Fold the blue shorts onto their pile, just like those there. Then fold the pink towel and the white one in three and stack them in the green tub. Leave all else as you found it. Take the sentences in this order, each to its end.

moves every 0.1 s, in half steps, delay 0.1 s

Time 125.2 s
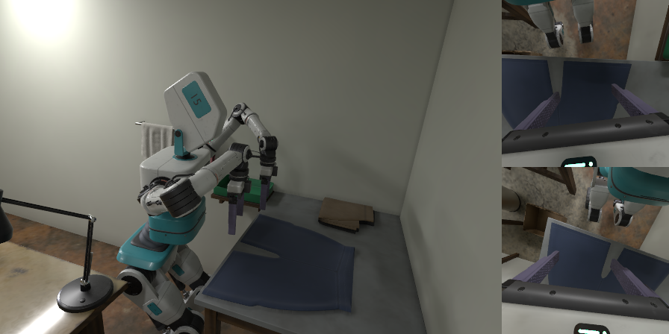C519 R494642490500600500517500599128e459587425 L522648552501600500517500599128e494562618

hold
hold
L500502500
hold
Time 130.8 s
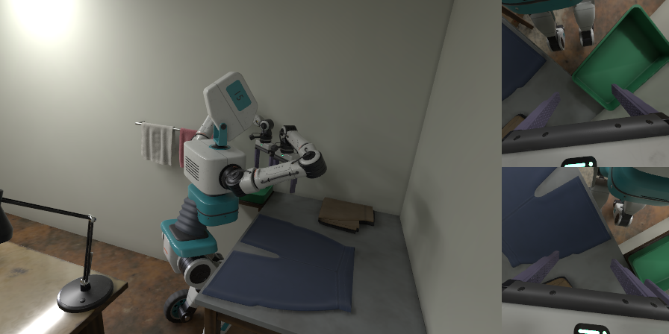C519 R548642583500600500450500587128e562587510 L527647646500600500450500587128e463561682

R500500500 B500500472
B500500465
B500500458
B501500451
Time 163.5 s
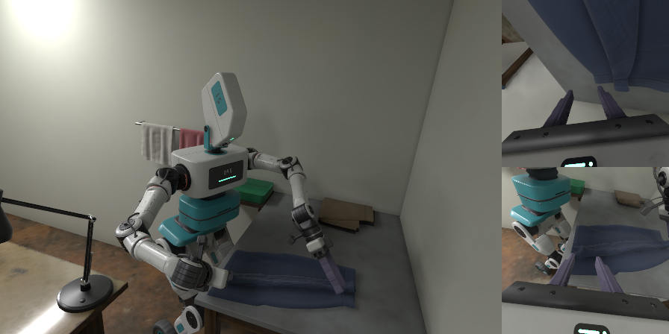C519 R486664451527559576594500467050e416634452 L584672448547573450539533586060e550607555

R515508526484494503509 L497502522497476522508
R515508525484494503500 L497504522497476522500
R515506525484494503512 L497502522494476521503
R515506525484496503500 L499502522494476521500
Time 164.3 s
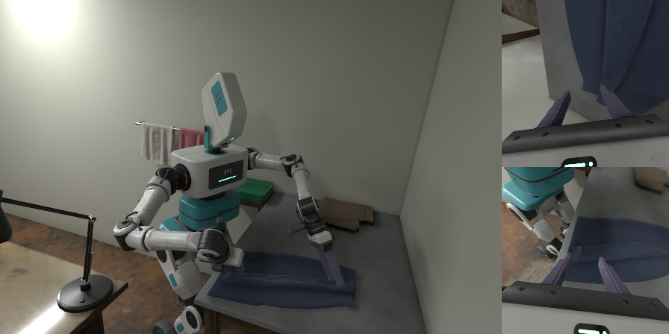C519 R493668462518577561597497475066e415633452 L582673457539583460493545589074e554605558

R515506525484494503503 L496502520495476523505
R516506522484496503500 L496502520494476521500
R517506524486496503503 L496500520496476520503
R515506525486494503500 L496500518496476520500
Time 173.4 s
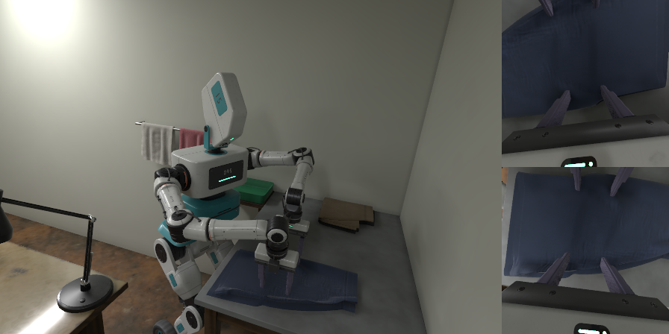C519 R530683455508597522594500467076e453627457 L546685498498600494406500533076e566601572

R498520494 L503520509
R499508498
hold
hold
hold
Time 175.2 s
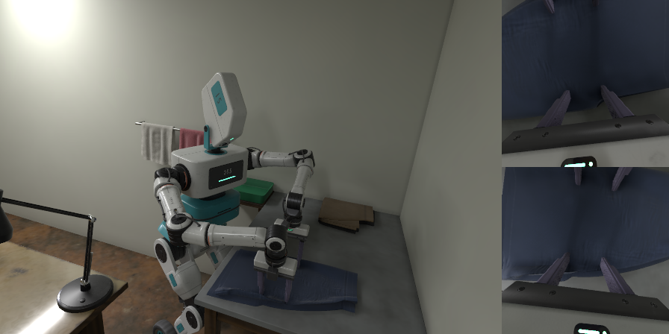C519 R530689455508597522594500466076e452630457 L546689499498600494406500533071e567603573

R501508502
R500508500501500502494 L500508500
hold
hold
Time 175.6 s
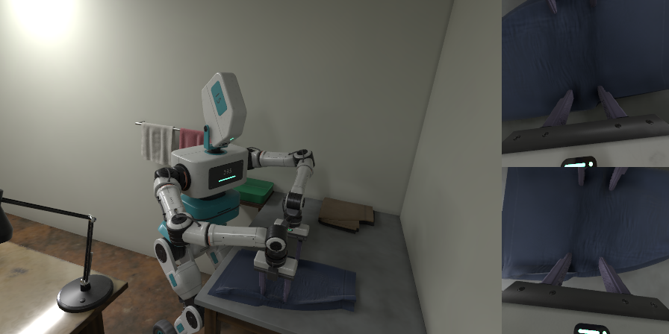C519 R530689455507597522594500466064e452630457 L546689499498600494406500533061e567603573

R500508500502500499490 L500508500502500499490
R500508500502500499490 L500510500502500499490
R500508500500500500493 L501508502500500500490
L501508502
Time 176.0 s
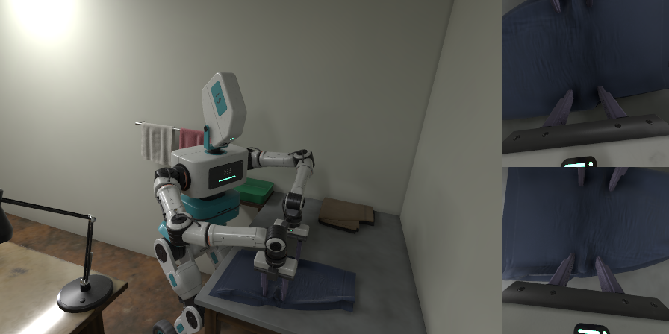C519 R530689455508597523594500466052e452630457 L546689499498600494406500533061e567603573

L500510500
R500508500501500502504 L500510500502500499493
hold
hold
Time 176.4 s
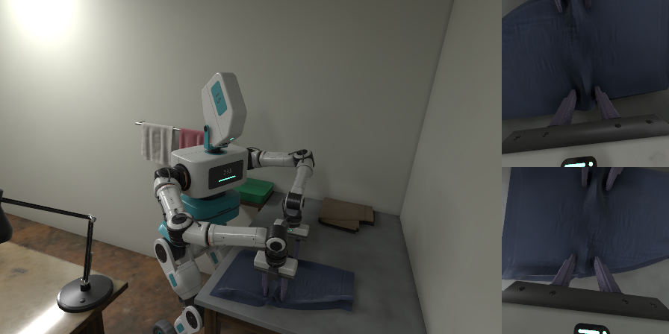C519 R530689455507597522594500466046e453630458 L546689499498600494406500533046e567603573

hold
hold
hold
L501508502
hold
L500510500
hold
hold
R500510500
hold
hold
R500508500
hold
L501508502
hold
R500510500
L500510500
R500508500
hold
hold
hold
R500510500
hold
L501508502
hold
R500508500 L500510500
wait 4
R500510500
hold
hold
hold
R500508500
hold
hold
hold
R500510500
hold
hold
hold
R500508500500500500490 L501508502500500500485
R500508500500500500490
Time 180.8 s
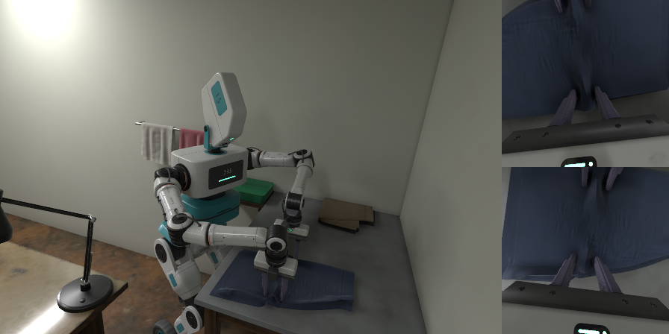C519 R530689455507597522594500466046e453630458 L546689499498600494406500533046e567603572

R500510500502500499490 L500510500
hold
R500508500
R500508500501500502494
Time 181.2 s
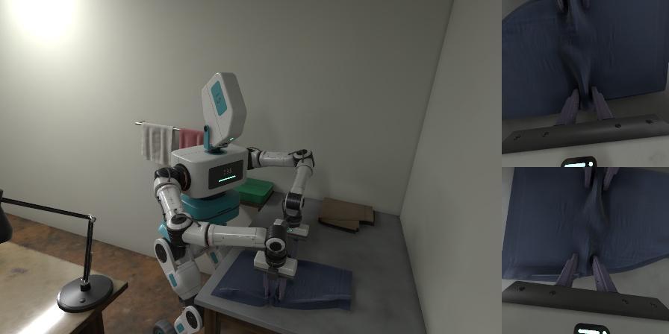C519 R530689455508597523594500466036e452630457 L546689499498600494405500533032e567603573

R500510500
hold
R500508500500500500490 L501510502500502500490
R500510500500500500490 L501510502500502500490
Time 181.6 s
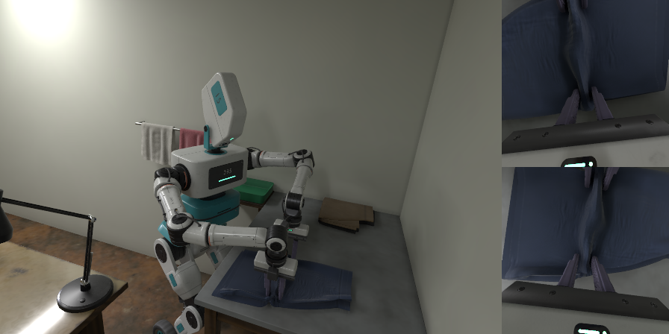C519 R530689455508597523594500466023e453630458 L546689499498600494406500533024e567603573

R499510498500500500493 L503508501500500500492
hold
R502510499500500500491 L503510501502500499492
R502510499500500500491 L503510501502500499492
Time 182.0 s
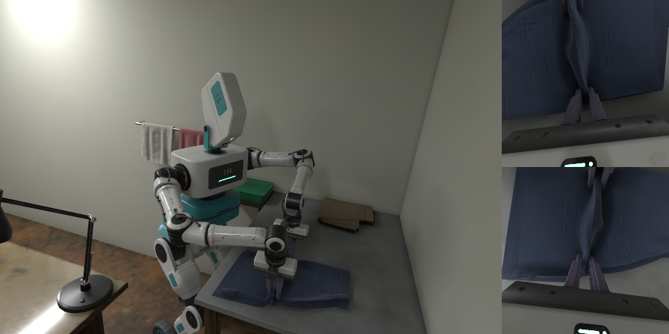C519 R530689455508597522594500466013e452630457 L546689499498600494406500533013e567603573

R501510497501500502494 L502510499500500500493
R499510498501500502494 L503510501500500500493
R501510497500500500494 L503510501500500500493
R501508497
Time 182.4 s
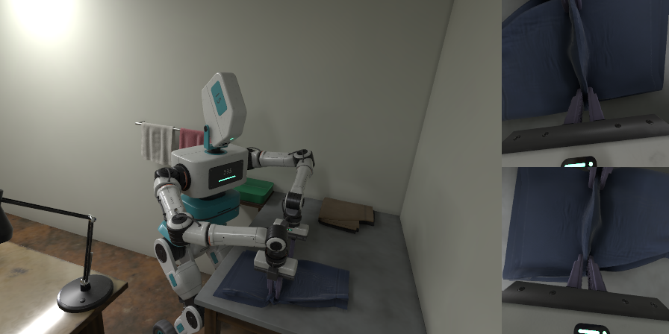C519 R530689455508597523594500467011e453630458 L546689499498600494406500533012e567603573

L504508501502500499500
hold
L502510499
hold
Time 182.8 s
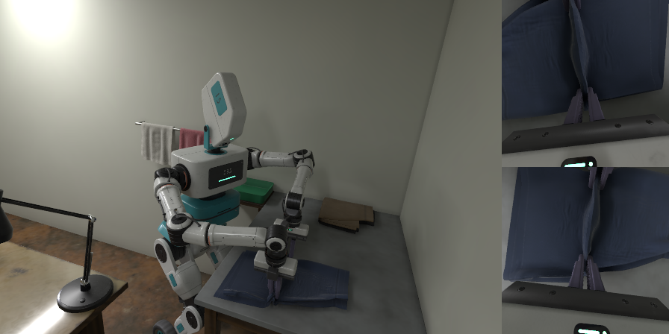C519 R530689455508597523594500467007e452630457 L546689499498600494406500533012e567603573

hold
L503508501
R499510498
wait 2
R499492498 L502490499499500498500
R499474498499500498500 L503472501
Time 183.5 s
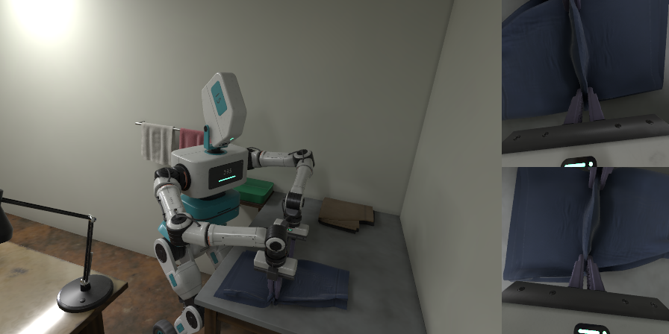C519 R530689455508597523594500467007e452630457 L546689499498600494406500533012e567603573

R501460497499500496500 L500460500499500496500
R499456498499500496500 L500456500499502496500
R500456500 L500456500499502496500
R500456500499500496500 L501458502
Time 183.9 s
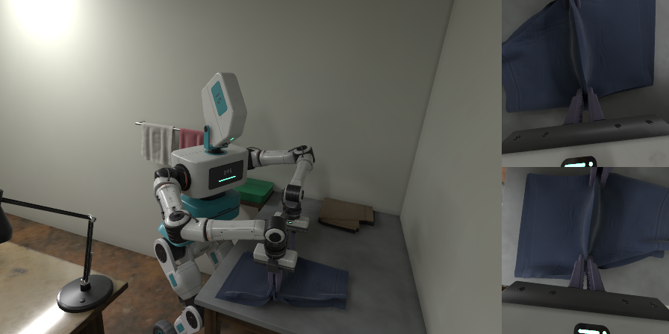C519 R530681455510597522594498467007e451627457 L546680499501600493406503534012e567599574

R500456500 L501458502499500498500
R499460498499500498500 L500462500499500496500
R500476500 L500476500
hold
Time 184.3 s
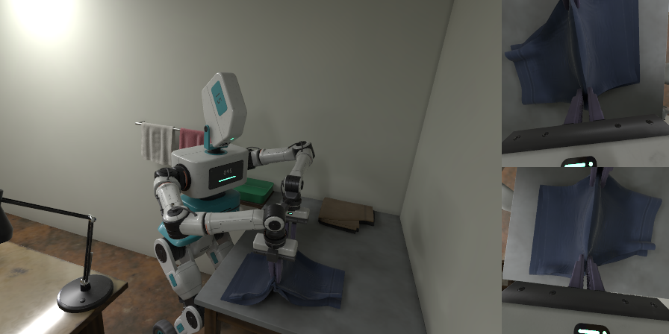C519 R530672455512597521594496467007e451623456 L546672499503600492406506534012e566594576

L500500500
hold
R500500500
R502484499499502496500 L500484500499500498500
R504462499498502494500 L502462499498500494500
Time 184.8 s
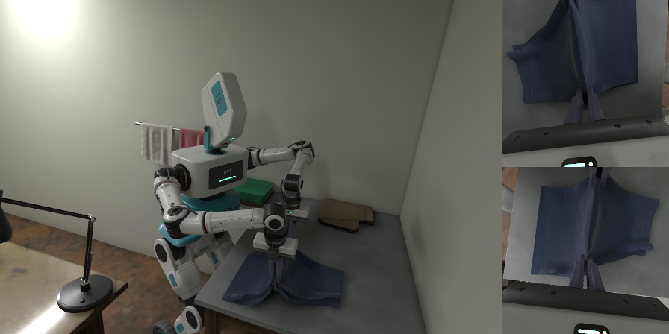C519 R530671455512597521594496467007e451623456 L546671499503600492406506534012e566594576

R504448499497500492500 L502446499497500492500
R502446499497498492500 L503446501497500492500
R502446499497500492500 L504448499498500494500
R504446499497500492500 L504448499498500494500
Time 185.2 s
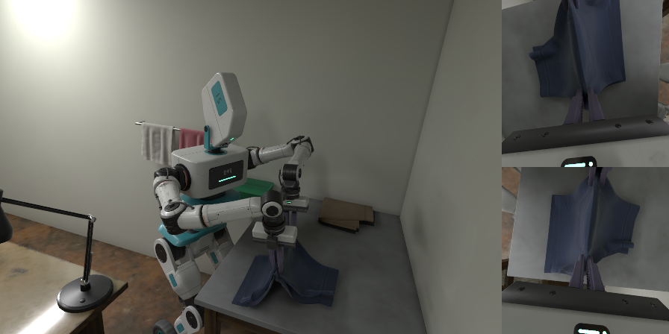C519 R531660455517597519594490467007e449619455 L547660499508599490406511533012e564588577

R506446500497500492500 L504446501497500491500
R506448500497500491500 L504446501496500489500e482464508
R507446502496500489500 L504446501496500489500
R506446500495500487500 L506446500496500489500
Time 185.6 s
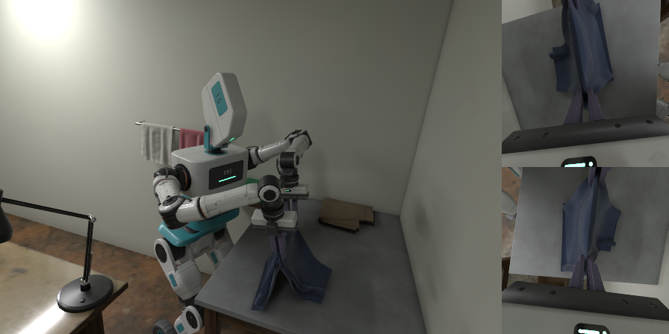C519 R532649455524596517593483467007e449614455 L548649499515598487407518533012e561582579

R506446500494500489500 L506448500496500489500
R506448500496500489500 L507448502496500489500
R508450506496500489500 L508450506496500489500
R510454511496500489500 L510454511496500489500
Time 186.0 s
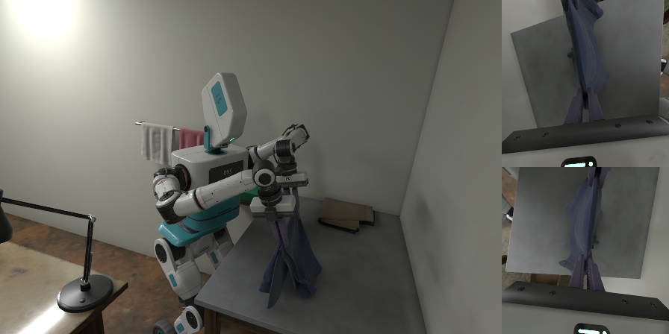C519 R534637455532594514591474467007e447610455 L549637499523596484409527532012e558576580

R512456517495500487500 L512458515495500487500
R512458517495500487500 L512458517495500487500
R512458515496500489500 L512458517498500488500
R512458517496500489500 L512458517498500488500
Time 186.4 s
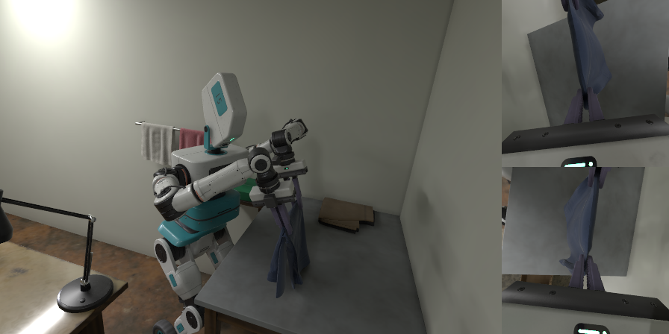C519 R536628458541591511588464468007e446607455 L552628502532593481412537531012e556571585

R517464526496500489500 L515464526496498489500
R520472540497500491500 L520472540497498491500
R523476549497498491500 L524474547499498492500e507482546
R525478548497498491500 L523476549499496492500
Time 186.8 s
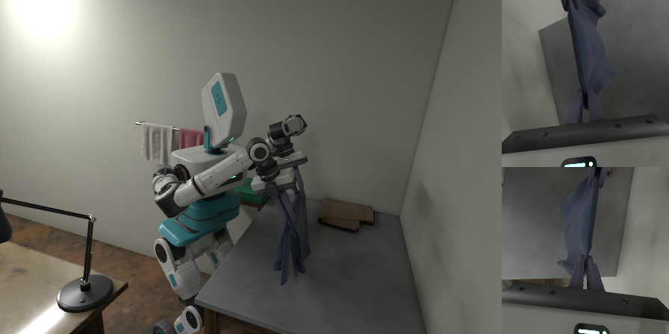C519 R540621465547588509585457470007e447605456 L556620509539590479415544530012e556567591

R524476547499498490500 L521478548499496492500
R523478547499498490500 L523478549499498490500
R523482549499498492500 L525482548499498492500
R523490549500498494500 L523490549500496494500
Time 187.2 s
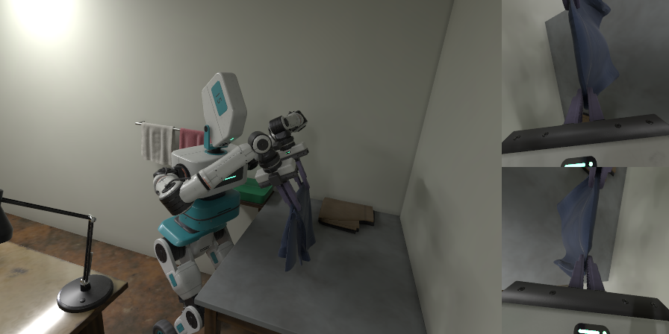C519 R545616475553584508582451471007e449603457 L561616520546586479418550528012e558565602

R525496548500498494500 L525496548501496496500
R525498548 L525496548501496496500
R525496548499498496500 L524496551502496495500
R525494548500498494500 L524496551502498495500e505504547
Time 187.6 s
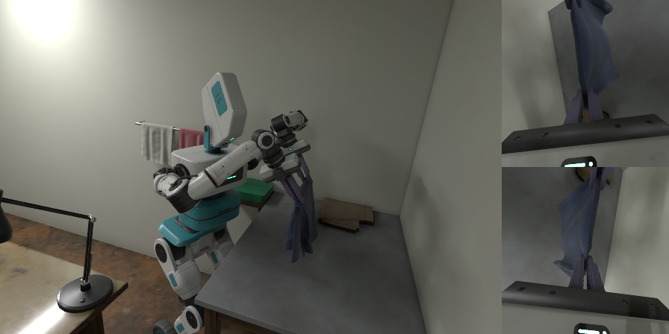C519 R551615486556583509581448472007e454602459 L566615530549585480419553525012e561566612

R523496549500498494500 L523496549501498496500e504506549
R523498549500498494500 L523496549501496496500
R525496548 L526496550501496496500
R525496548501498496500 L525496548501496496500
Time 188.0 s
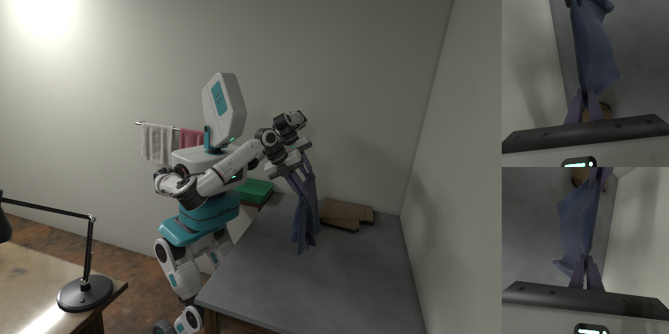C519 R556614497559580509579445474007e459601462 L571614541552583481420556524012e562567622

R525496548500498494500 L525496548500496494500
R523498549500498494500 L525498548502496493500
R523500549498498494500 L525500548501496496500
R525500548498498494500 L526500550501496496500
